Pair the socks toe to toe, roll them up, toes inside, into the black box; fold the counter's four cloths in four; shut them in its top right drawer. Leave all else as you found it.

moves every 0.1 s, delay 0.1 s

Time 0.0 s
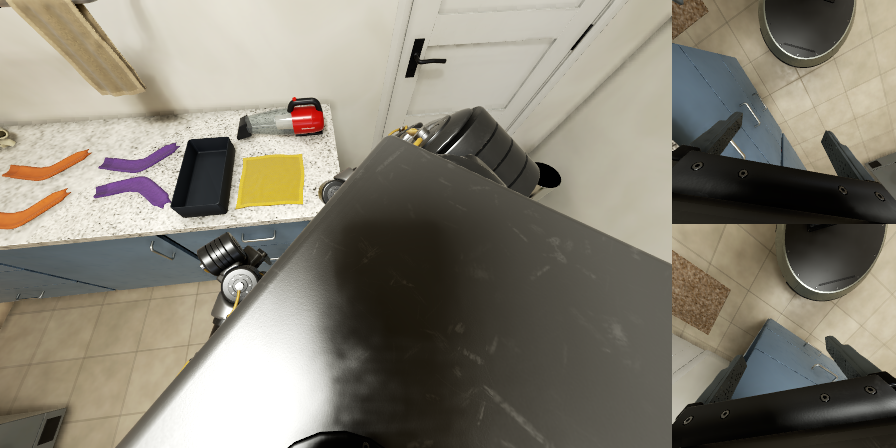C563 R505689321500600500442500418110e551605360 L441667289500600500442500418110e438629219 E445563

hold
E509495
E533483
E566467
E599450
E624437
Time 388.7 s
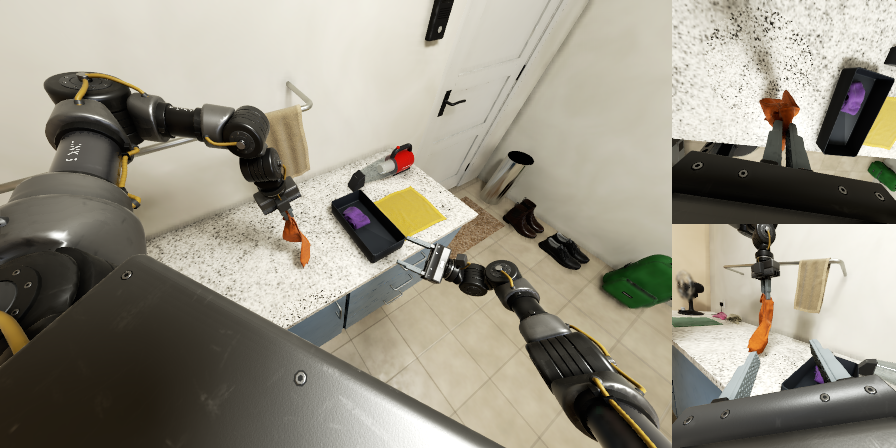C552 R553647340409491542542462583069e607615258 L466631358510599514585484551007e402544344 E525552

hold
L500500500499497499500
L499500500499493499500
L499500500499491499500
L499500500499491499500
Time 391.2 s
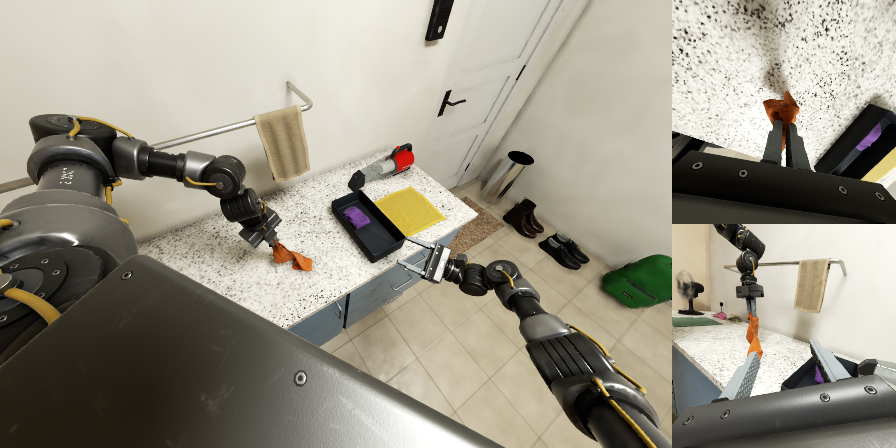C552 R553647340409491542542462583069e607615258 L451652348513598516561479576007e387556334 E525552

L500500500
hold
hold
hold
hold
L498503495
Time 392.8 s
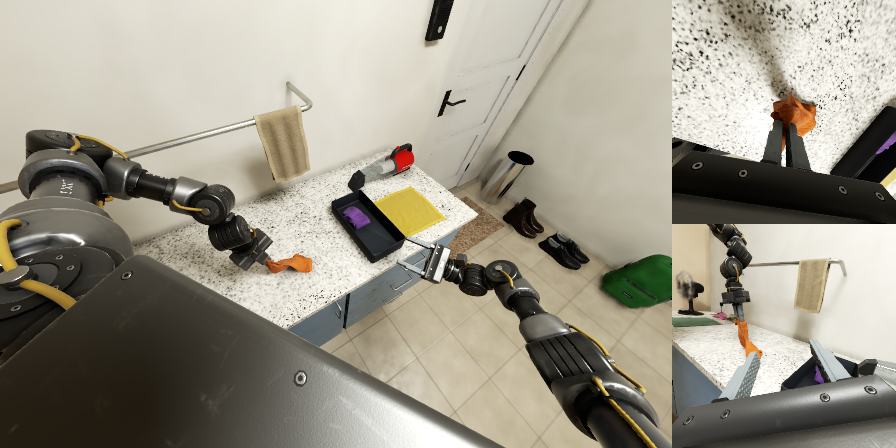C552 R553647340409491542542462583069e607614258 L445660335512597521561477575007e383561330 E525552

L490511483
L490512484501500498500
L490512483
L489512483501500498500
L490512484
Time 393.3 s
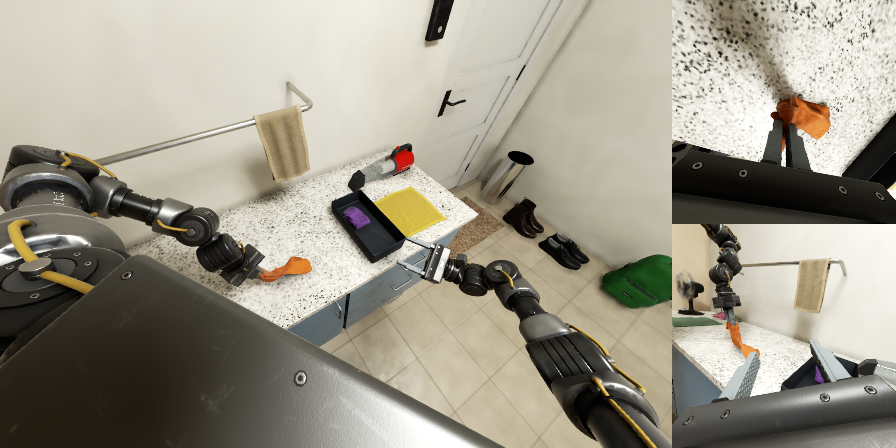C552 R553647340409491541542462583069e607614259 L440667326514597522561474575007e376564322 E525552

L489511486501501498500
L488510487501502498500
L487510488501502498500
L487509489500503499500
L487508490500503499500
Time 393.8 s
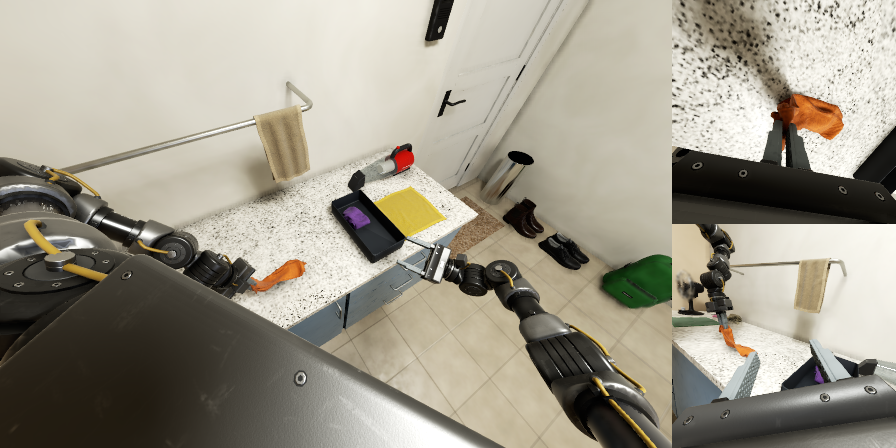C552 R553647340409491541542462583069e607614259 L434673319517596523562472573007e370565315 E525552

L489508490501503498500
L490508490
L490507491500502499500
L491507492500502499500
L491507493500502499500
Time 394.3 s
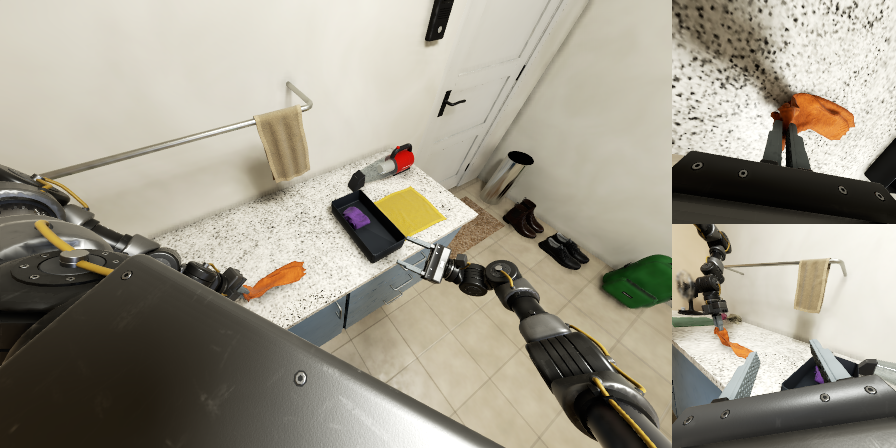C552 R553647340409491542542462583069e607615259 L428677314520596522565470570007e367565310 E525552

L495504495
L498501498501501499500
hold
L500500500500500500500
hold
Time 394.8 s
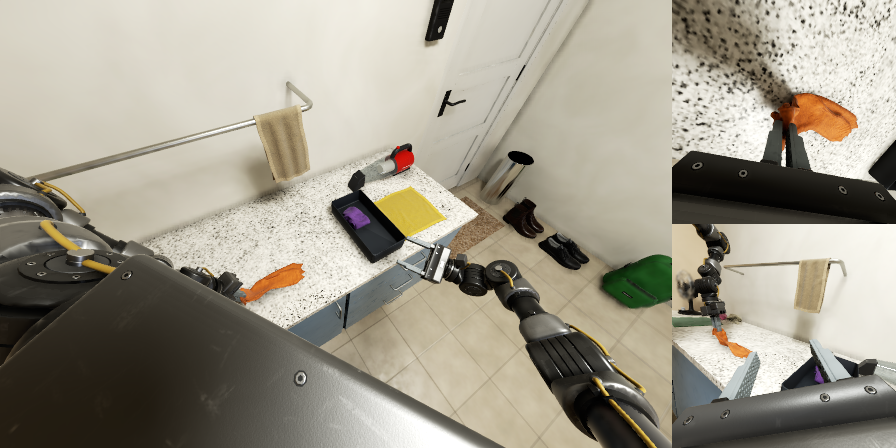C552 R553647340409491542542462583069e607614259 L426679313521595522566469569007e366565309 E525552

hold
hold
L498504497501499499500
L495510493502497498500
L493514491503496498500
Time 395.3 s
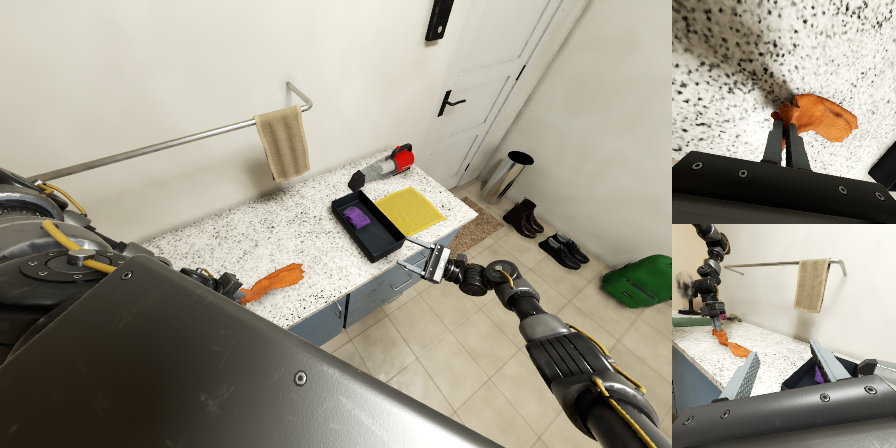C552 R553647340409491542542462583069e607614258 L425680312522595523565468569007e367566309 E525552

L492516491503496498500
L491516491503496498500
L492516490502496498500e502517495
L493515491
L494513492
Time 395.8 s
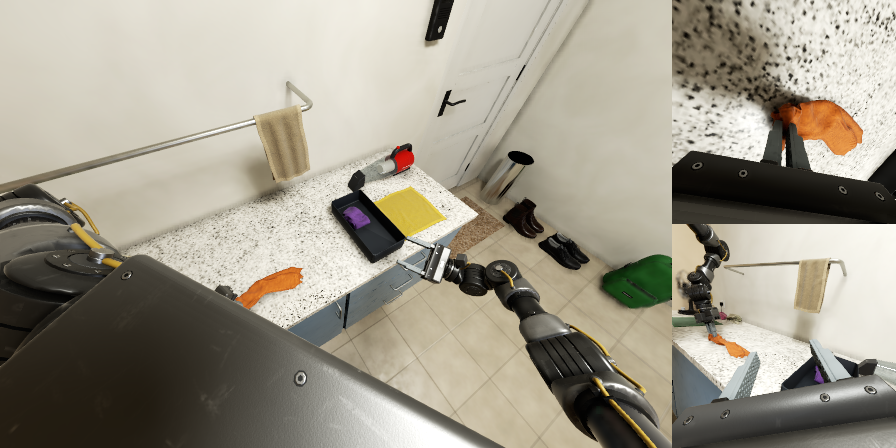C552 R553647340409491542542462583069e607614258 L421688307523593528558464573007e368574308 E525552

L497507496
hold
L500501500
hold
L500500500500500500525
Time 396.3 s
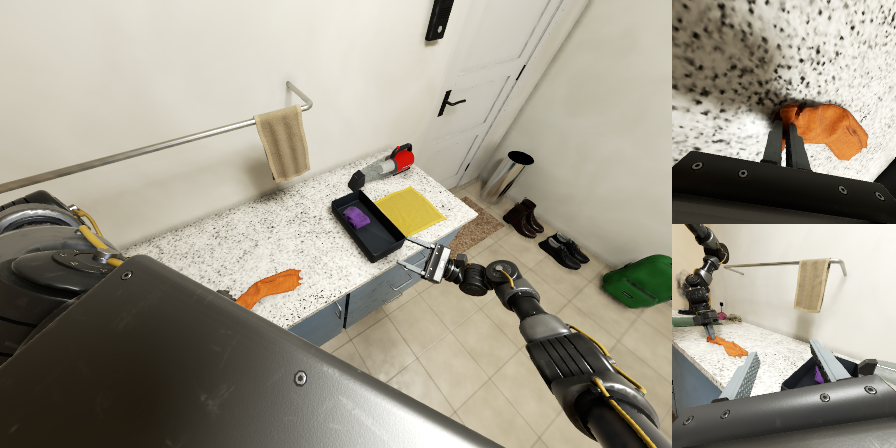C552 R553647340409491542542462583069e607615258 L420691305523593529558463573007e369577307 E525552

L499500499
L498500497499500501500
L497500496497500502500
L497500496497500503500
L497500496497500502500
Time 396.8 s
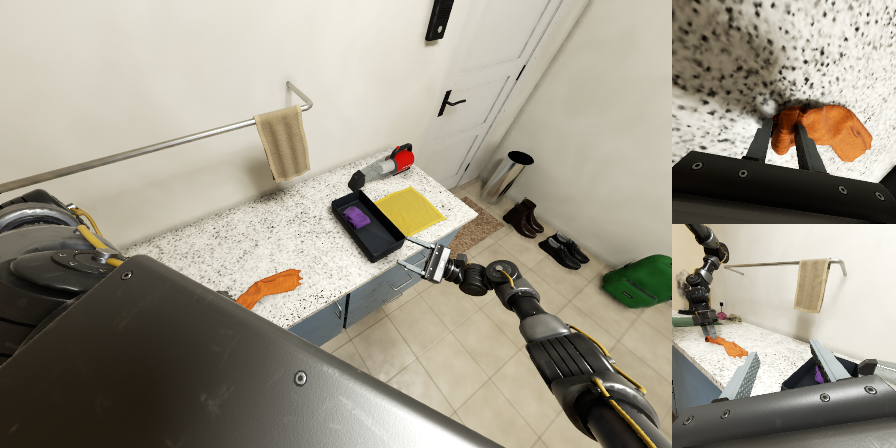C552 R553647340409491542542462583069e607615258 L419691304521594526559466573032e369576307 E525552

L498500497498500502500
hold
L500500499
hold
hold
L501491501496501502514
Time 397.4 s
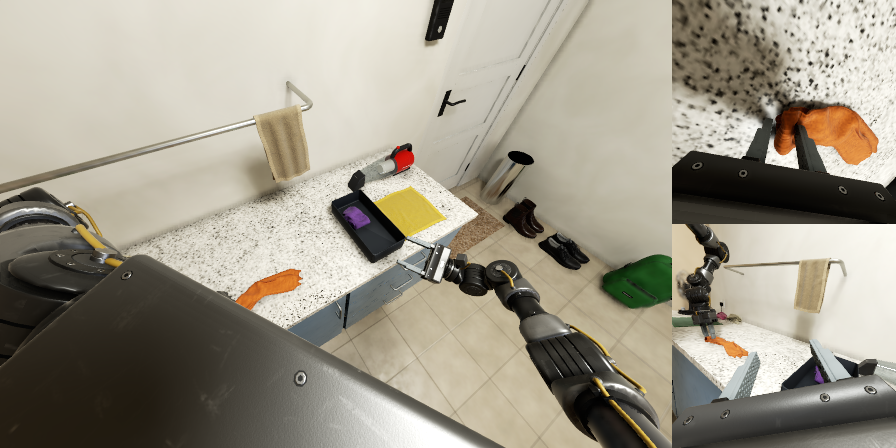C552 R553647340409491542542462583069e607615258 L418691303519595524560469574032e369576308 E525552

L501481502493502505500
L503477504493503507500
L506479506493504507500
L513486513494506506500
L519492520495507505500
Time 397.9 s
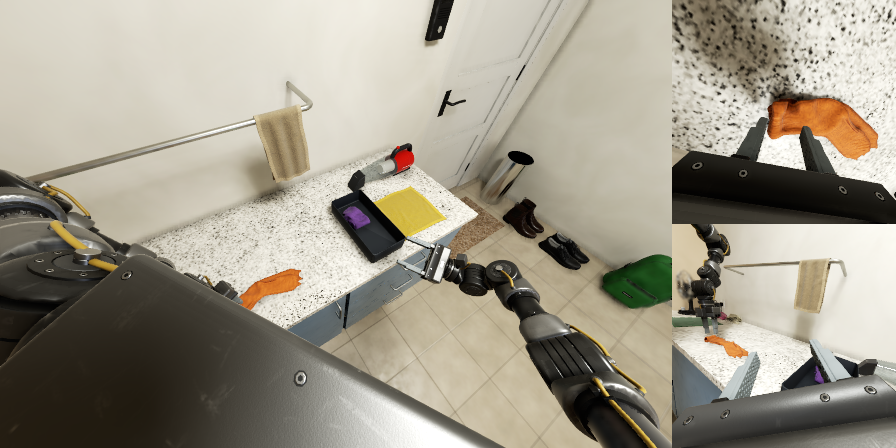C552 R553647340409491542542462583069e607615259 L420682305511599513566483573046e367567309 E525552

L524495524496509505500
L527495526496510505500
L529495528495510505500e536509537
L530495529495510505500
L530496528496510506500
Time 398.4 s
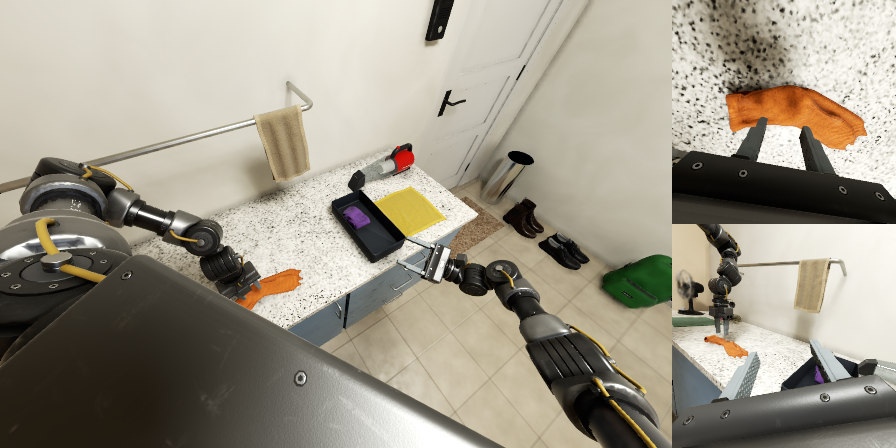C552 R553647340409491542542462583069e607615258 L434679318504600504578494562046e379571323 E525552

L531498526496510505500
L532502524497509504500
L532505522498508503500
L531506520499508502500
L529506518499507502500e537505517
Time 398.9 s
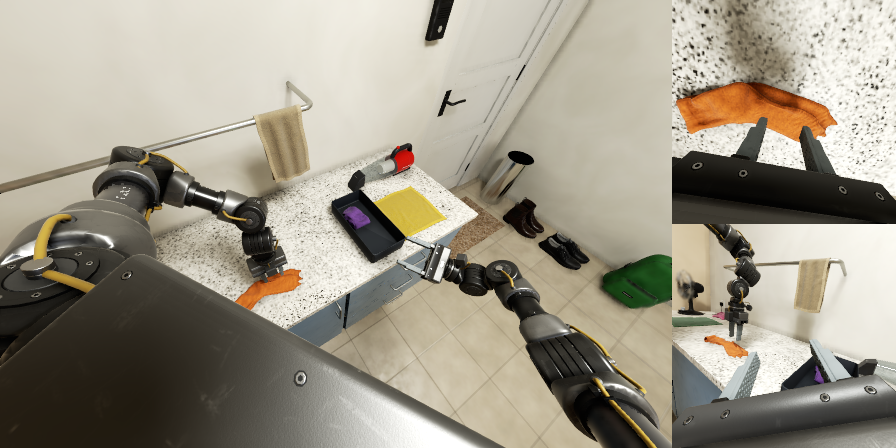C552 R553647340409491542542462583069e607615258 L450680332497600498588503548046e399575338 E525552

L527505517500506502500e535503515
L525504516500506502500
L523504515499505502500
L520504513499505501500
L512502508
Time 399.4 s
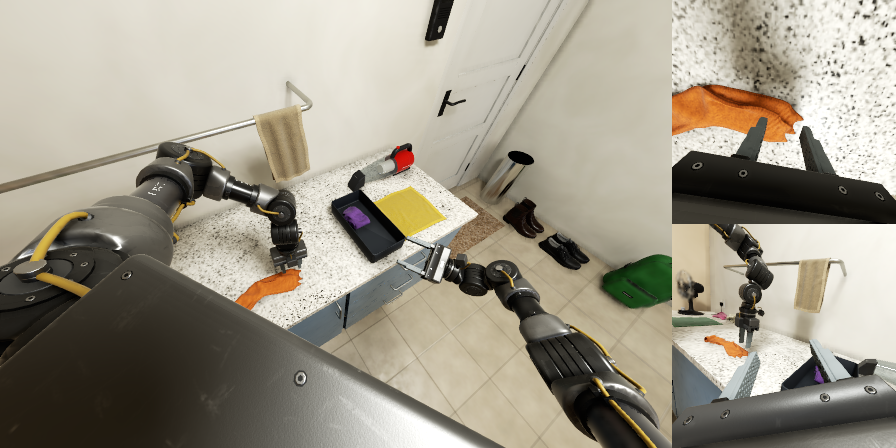C552 R553647340409491542542462583069e607615258 L463682341493600497592507538046e417577346 E525552

hold
L500500500
hold
L500501499500500500508
L500503497500501501500
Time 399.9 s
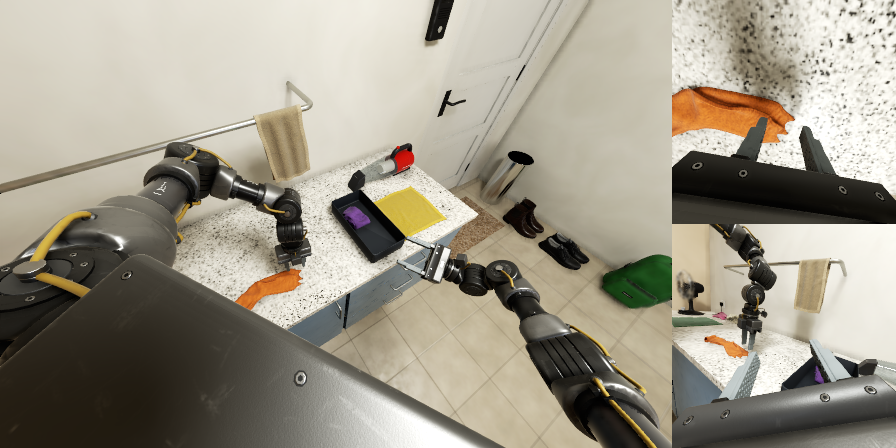C552 R554647340409491542542462583069e607615258 L466683342494600497593507536046e421578347 E525552

L500505494
L500507492500501500500
L500509490500501500500
L500510489500502500500
L501510490
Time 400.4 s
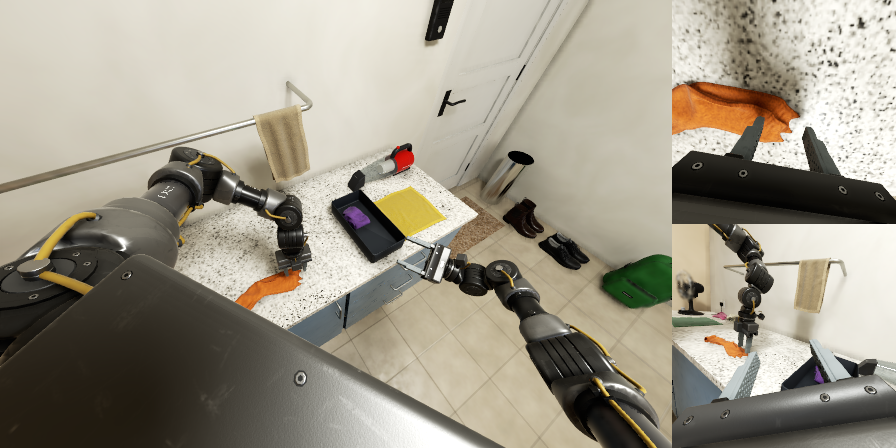C552 R553647340409491542542462583069e607615258 L466687338493600497594508534054e422580346 E525552

L501510493500501500500
L501511496
L500512499
L499510500
hold
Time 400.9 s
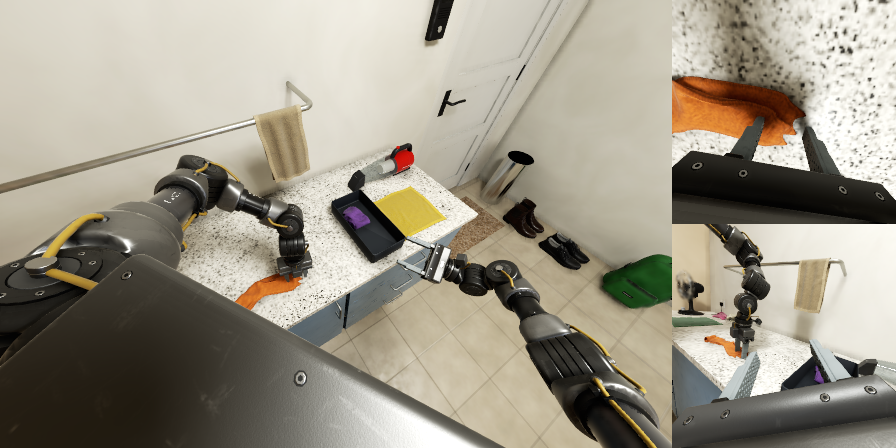C552 R553647340409491542542462583069e607615258 L466692336492600497594508533054e423584345 E525552

L500502500
L500501500
hold
L499501500500500501492
L497501499
L495501498499500501500
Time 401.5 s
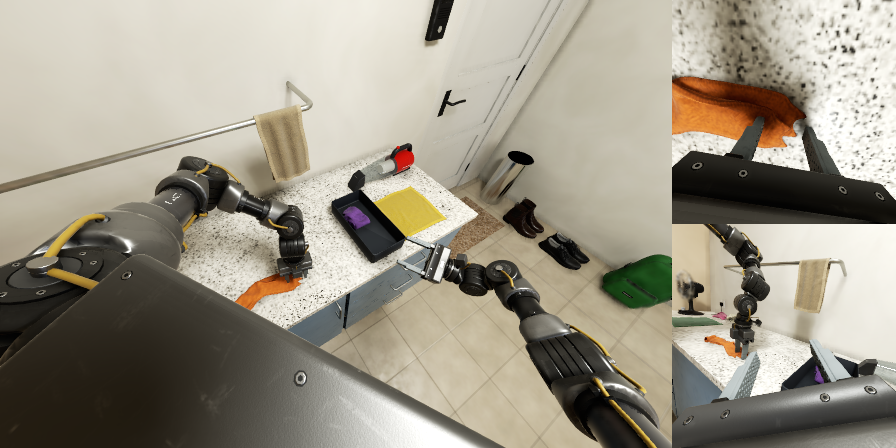C552 R553647340409491542542462583069e607615258 L466693336492600497594508533054e423585344 E525552

L493501498499500502500
L493501498499500502492
L492501498500500502500
L492501497500500502492
L492501497499500502500
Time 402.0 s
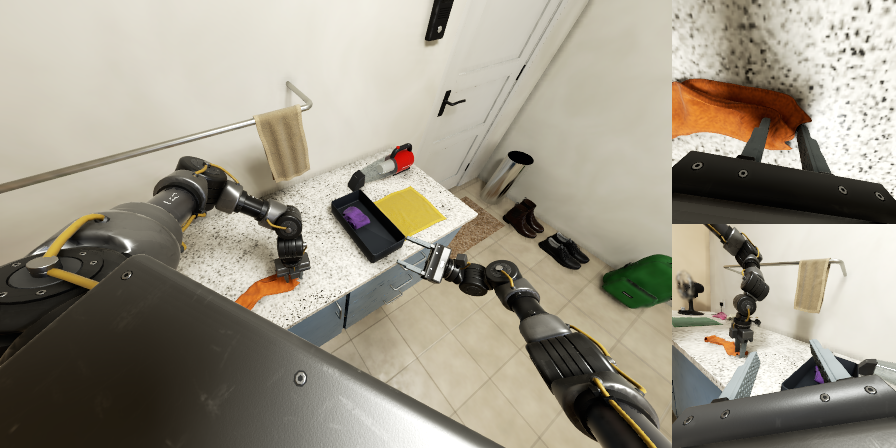C552 R553647340409491542542462583069e607615258 L463693335490599497594510533032e422585344 E525552

L493500497499500502492
hold
L499500500500500501492
hold
L501501500500500500494
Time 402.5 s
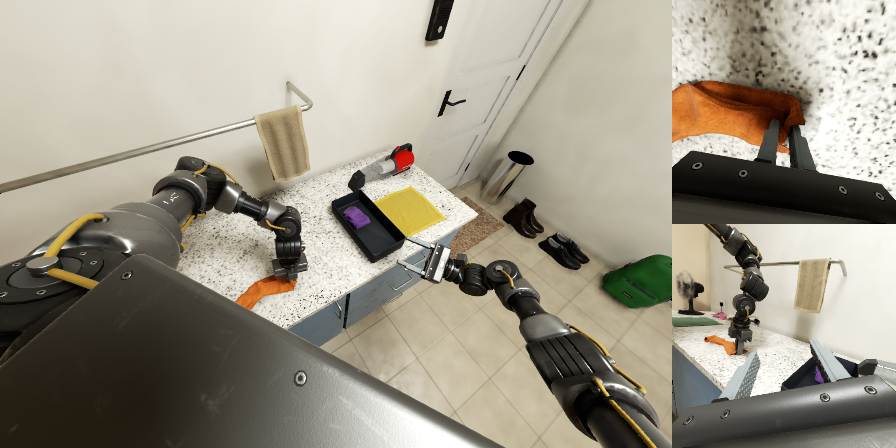C552 R553647340409491542542462583069e607615258 L461693334488599496594513533015e422585344 E525552

hold
L500501500500500500497
hold
L501501500500500499497
hold
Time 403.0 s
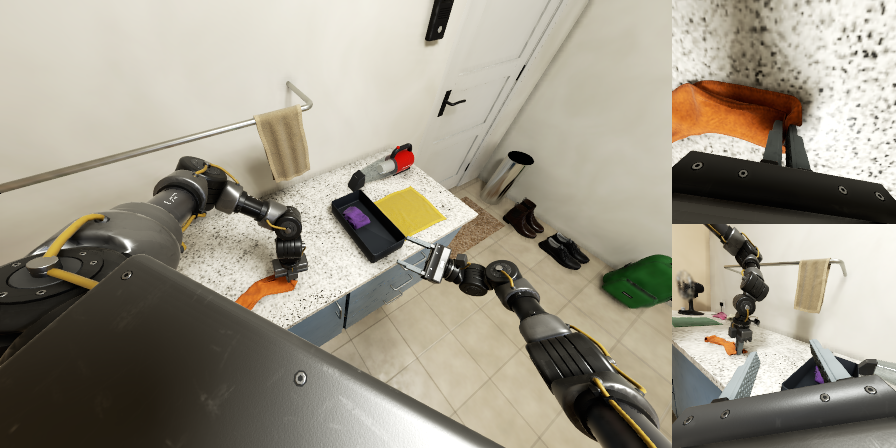C552 R553647340409491542542462583069e607615259 L461693334488599496594513533006e422585344 E525552

hold
L500501500500500500500
L500499500501500498500
L500496500502500494500
L499494500503500491500
L499492500504500489500
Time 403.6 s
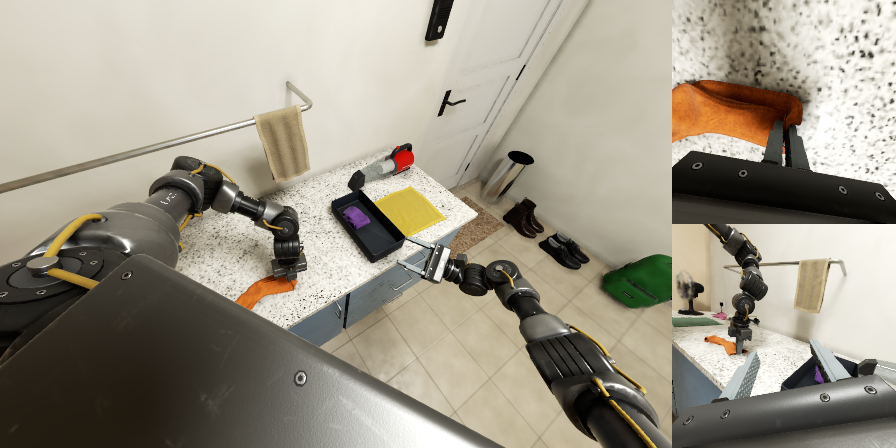C552 R553647340409491542542462583069e607615258 L461692334492600497594509533006e419584343 E525552

L499491499504500487500
L499491499504500486500
L498492499504500486500
L497493499505500485500e463492481
L496494498506500484500
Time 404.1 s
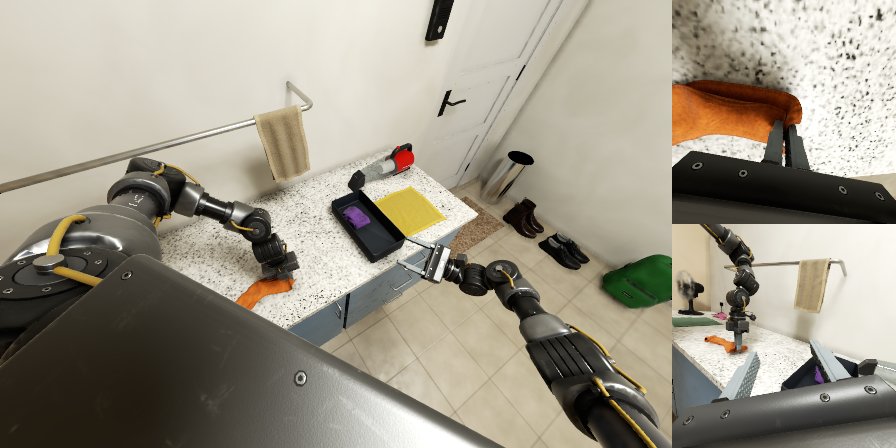C552 R553647340409491541542462583069e607615258 L460688333514599504593486533006e401581337 E525552

L494494497506500483500
L494494498506500482500
L494496498506500482500
L494499498506500483500
L493501498506500483500
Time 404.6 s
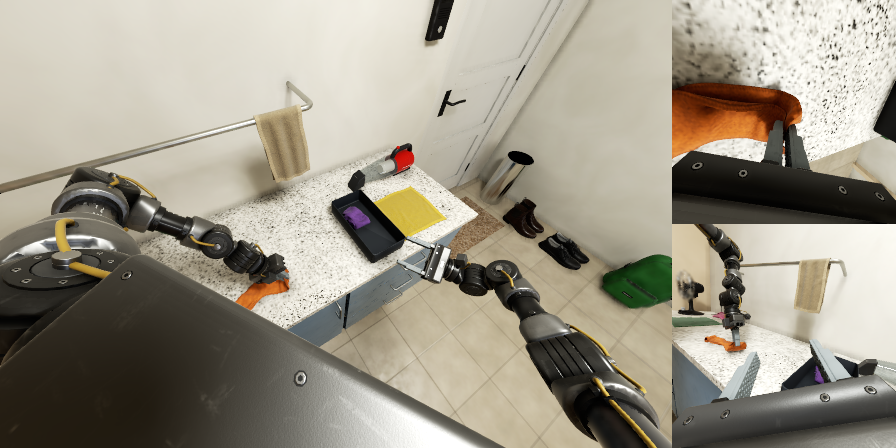C552 R554647340409491541542462583069e607615259 L457685333542590514585456530006e383578324 E525552

L493503498505500484500
L493503498505500485500
L494503498505500486500
L495504498505500488500
L496506498504500489500
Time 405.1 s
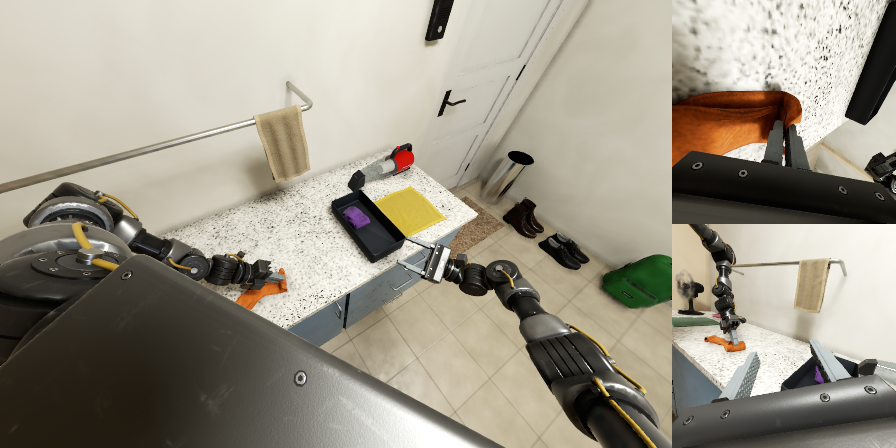C552 R553647340409491542542462583069e607615258 L454686332564573522569432524005e377581316 E525552

L497508499503500490500
L498507499502500493500
L499503499
hold
hold
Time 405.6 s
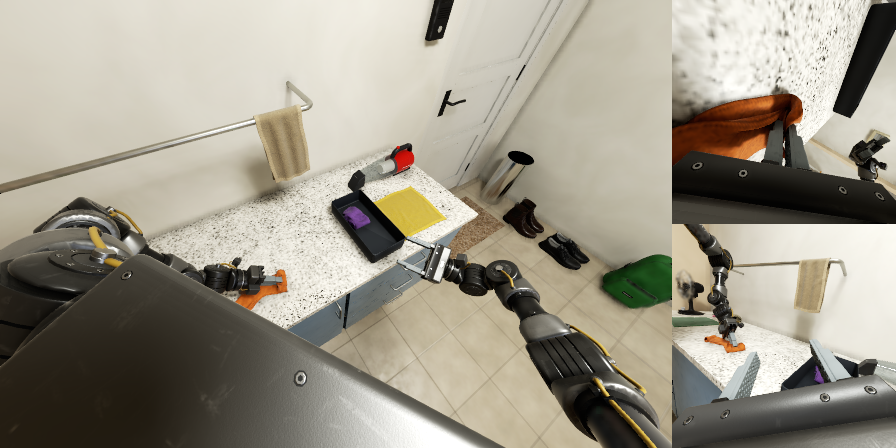C552 R553647340409491542542462583069e607615258 L452689331574562525559422521005e378587313 E525552

hold
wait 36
L500499499500500499512
L499498499
L499497500
L499497500
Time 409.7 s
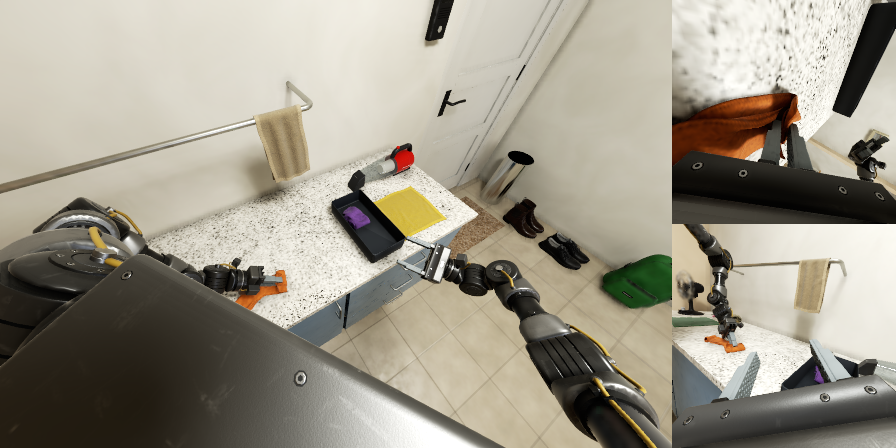C552 R553647340409491542542462583069e607615258 L452689331574562525558421521017e377587313 E525552

hold
hold
hold
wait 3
L495496498500500501500
L490493496500500502500
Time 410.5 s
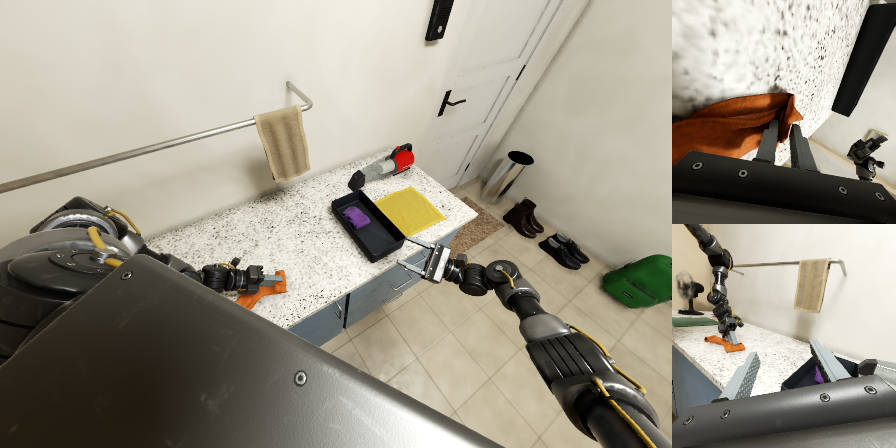C552 R553647340409491542542462583069e607615258 L452688331574562525558421521017e377587313 E525552

L488491496499500503500
L489491496499500504500
L494490498497500508500
L500490500495500513500
L503489501494500516500
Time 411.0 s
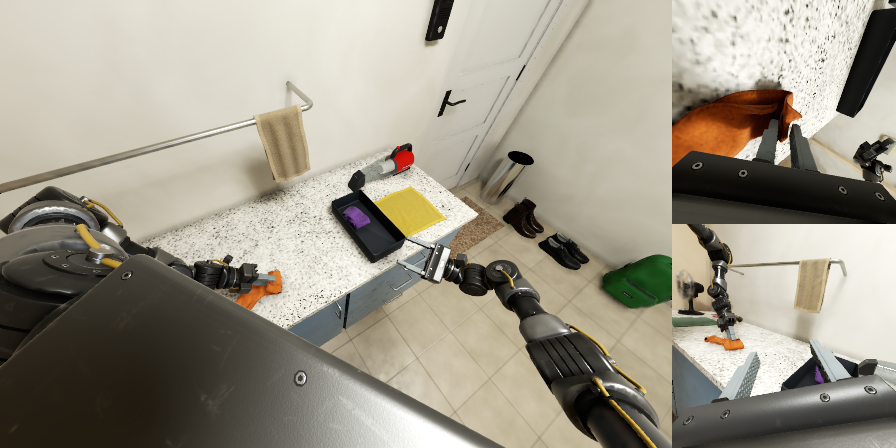C552 R554647340409491542542462583069e607615259 L447683329567570523566429523017e373579312 E525552

L503489501494500518500
L503490501494500518500
L504493501493501519500
L506497501493501519500
L508500502494500518500e527503529
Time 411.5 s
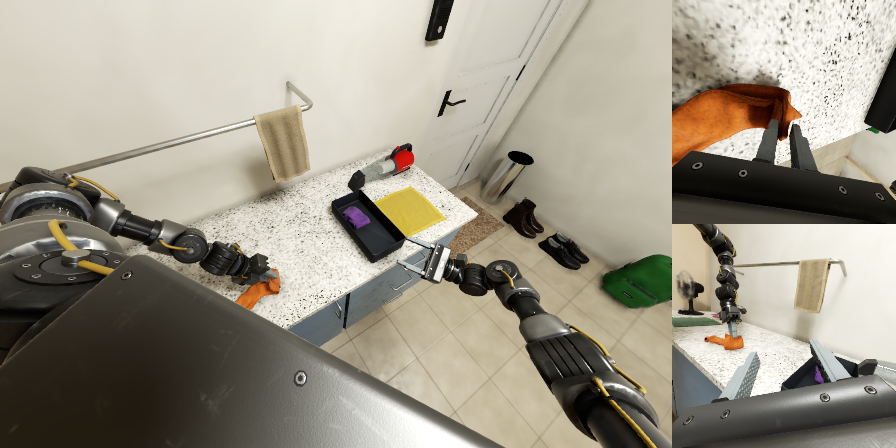C552 R553647340409491542542462583069e607615259 L449679330541590514585456530017e374571317 E525552

L509502503494500517500e533505532
L508502504494500517500
L506501503495500516500
L506501502495500515500
L506501501495500514500
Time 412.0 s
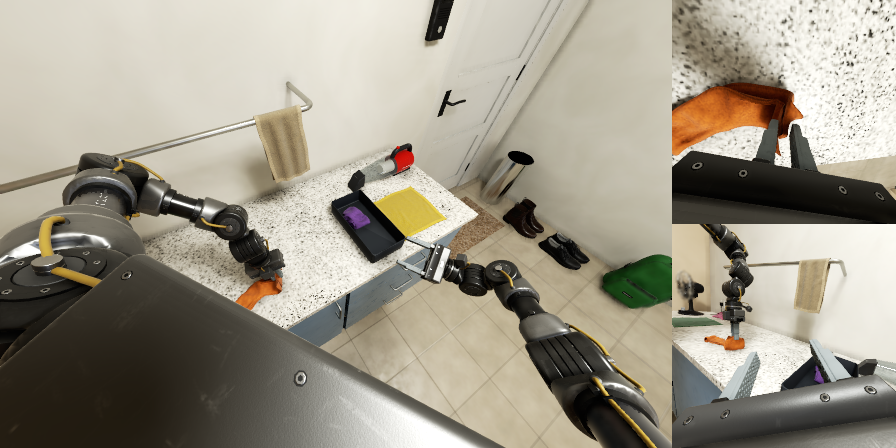C552 R553647340409491542542462583069e607614258 L452679331513599505594486532017e389574331 E525552

L506500502496500512500
L503500501497500507500
hold
R499499499 L500501499500499501500
hold
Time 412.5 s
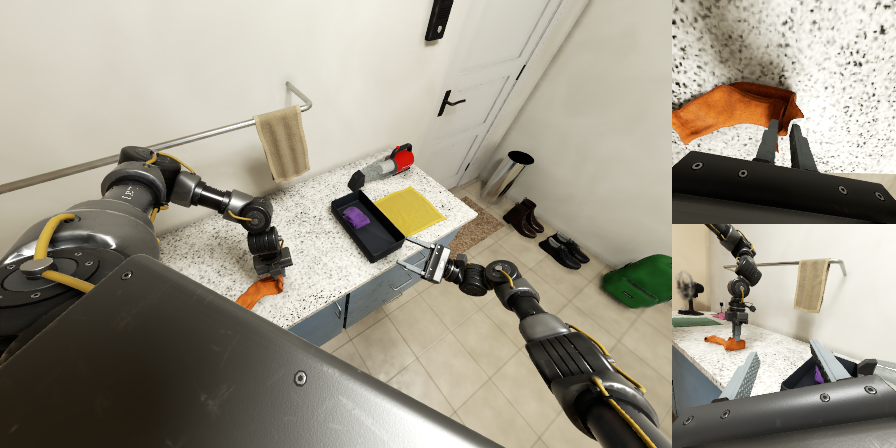C552 R553647340409491542542462583069e606614258 L453679331500600500594500533017e402576340 E525552

hold
hold
hold
hold
hold
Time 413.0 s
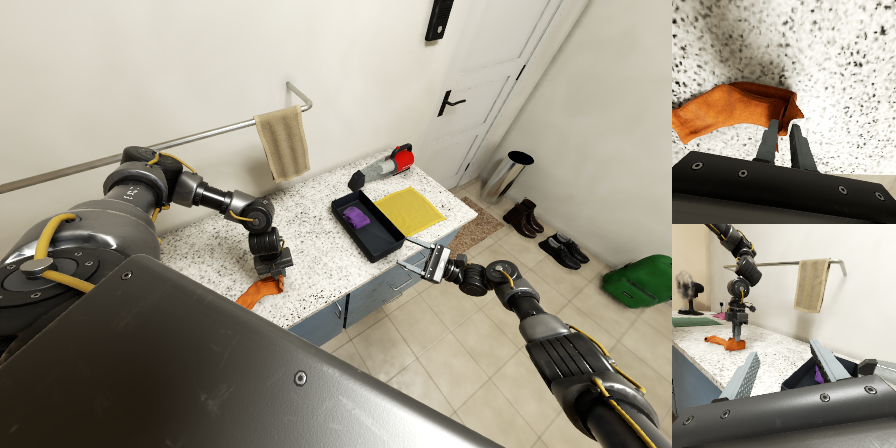C552 R553647340409491542542462583069e607615258 L454680331500600500594500533017e403576340 E525552

L500504500
L500508500
L500510500
L500510500
L500506500
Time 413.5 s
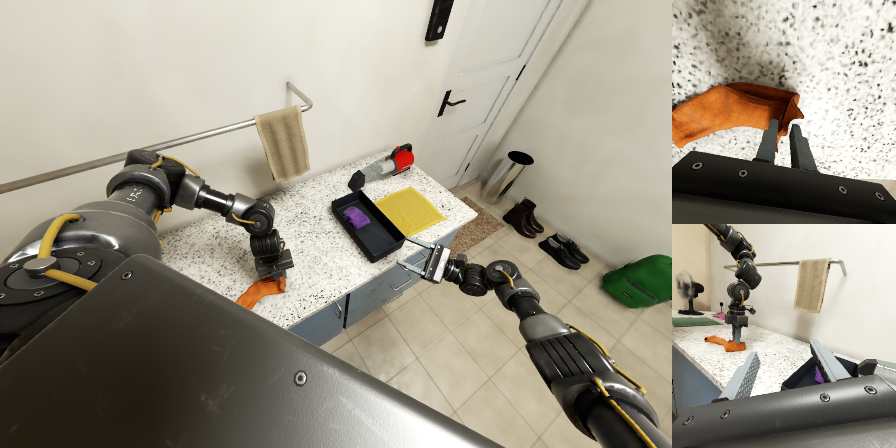C552 R553647340409491542542462583069e607615258 L454683332500600500594500533017e404578340 E525552

hold
hold
hold
L501500500500500500493
hold
L500500500500500500494
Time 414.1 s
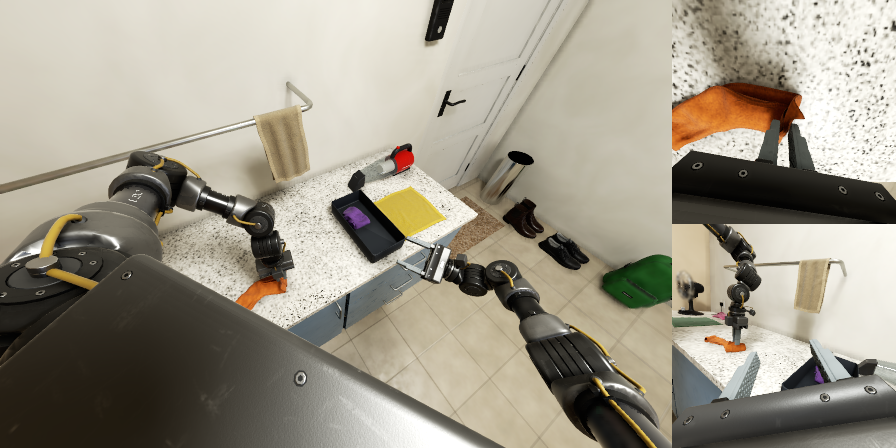C552 R553647340409491542542462583069e607615258 L454684332500600500594500533010e404579340 E525552

hold
L500500499500500500497
hold
L500500500
hold
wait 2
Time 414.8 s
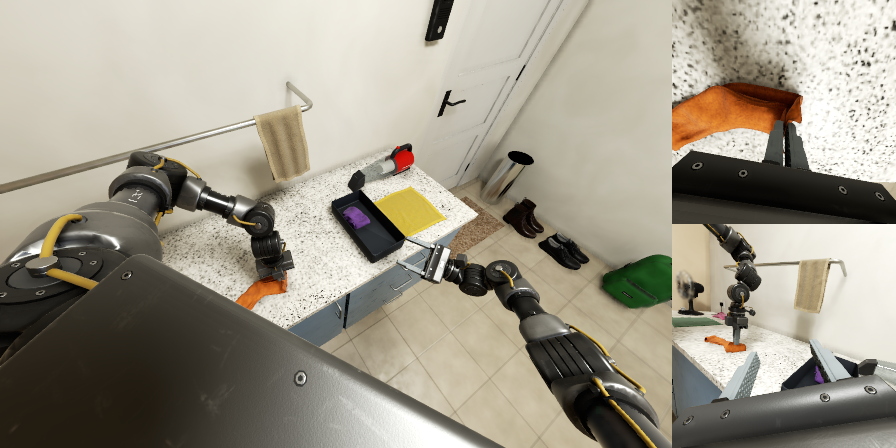C552 R553647340409491542542462583069e607615258 L454684332500600500594500533005e404579340 E525552

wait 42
L500500499501501496500
L500501499503501491500
L499501499504500489500
L499501500504500488500
L500501500504500487500
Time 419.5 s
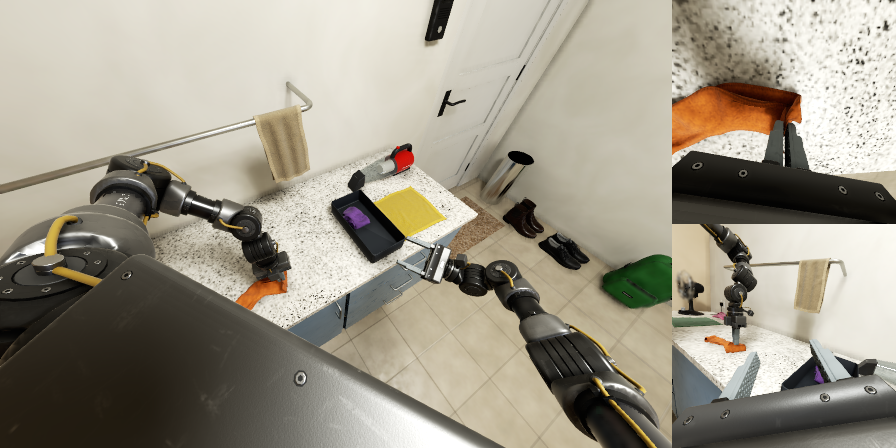C552 R553647340409491541542462583069e607615258 L454685331511599504594488533005e397578335 E525552

L500501500505500485500
L500501500505500484500
L500501500506500484500
L499502500506500483500
L499503500506499482500
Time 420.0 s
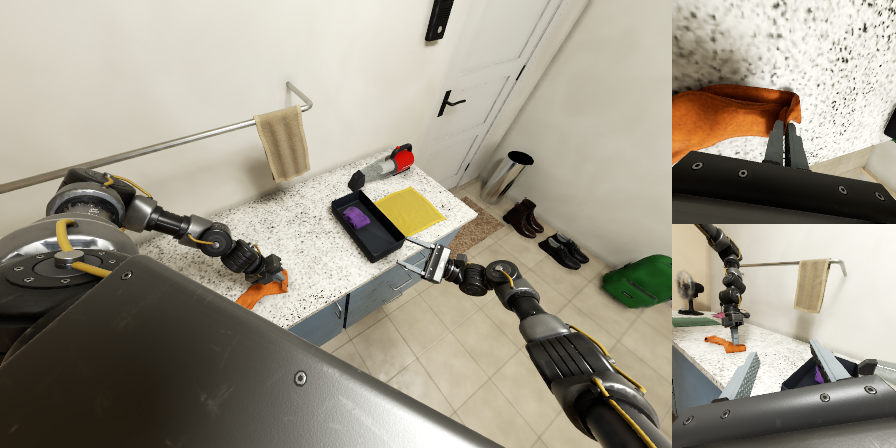C552 R553647340409491541542462583069e607615258 L454686331537592512587461530004e383578324 E525552

L498504500506499483500
L498504500506500483500
L499504499506500484500
L499504499506500485500
L500504499505500487500
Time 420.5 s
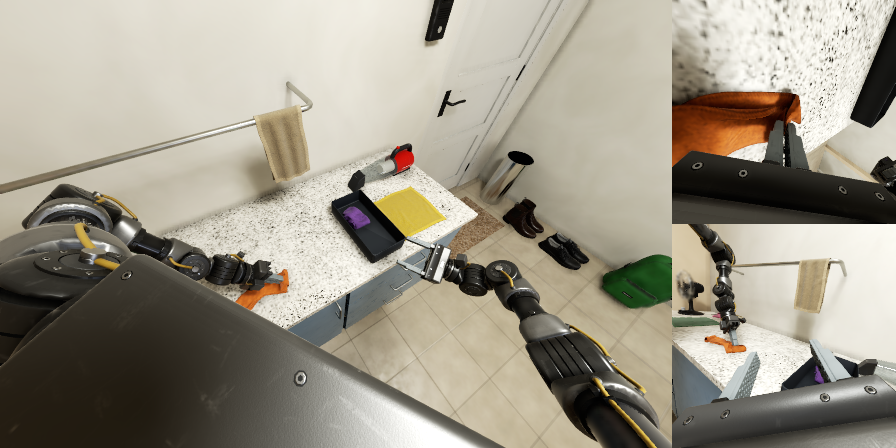C552 R553647340409491542542462583069e607615258 L453688331562576521571435525004e377581316 E525552

L500504500504500488500
L500505500504500489500
L500504500504500490500
L500502500502500493500
hold
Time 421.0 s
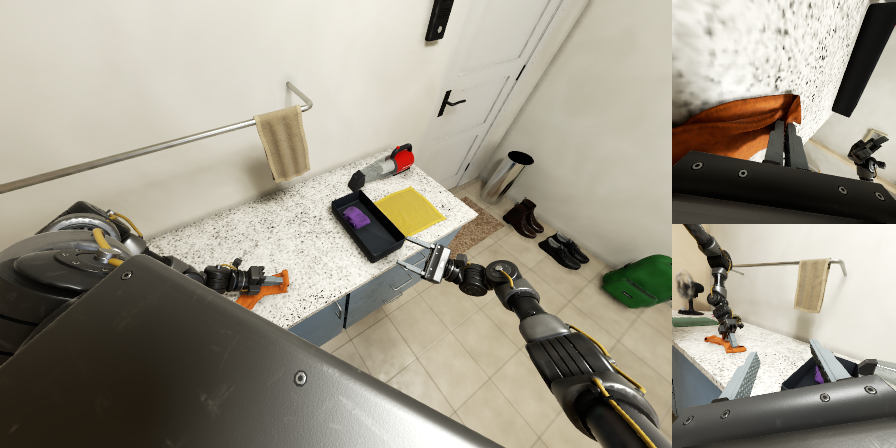C552 R553647340409491542542462583069e607615258 L453690331576560526557420520004e378589312 E525552

hold
hold
L499500499500500500510
L499499499e501499503
L499499499
L499499500
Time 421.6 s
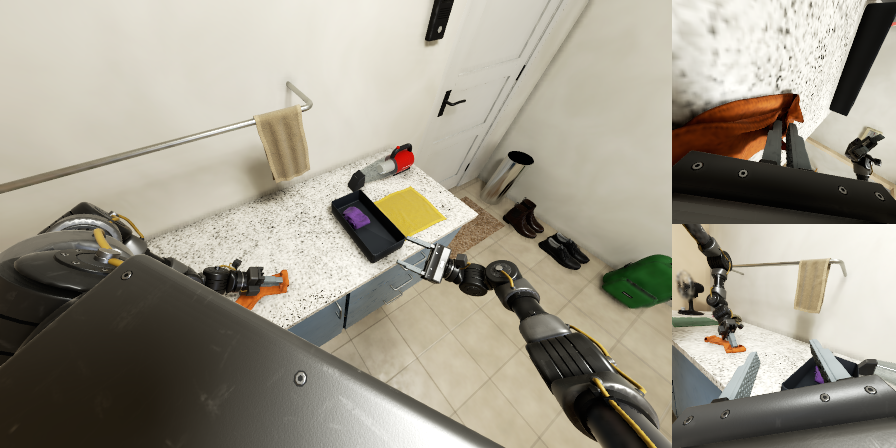C552 R553647340409491542542462583069e607615258 L453689331577559526555419519013e378589312 E525552

hold
hold
L500500500
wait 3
L494498498
L489496496
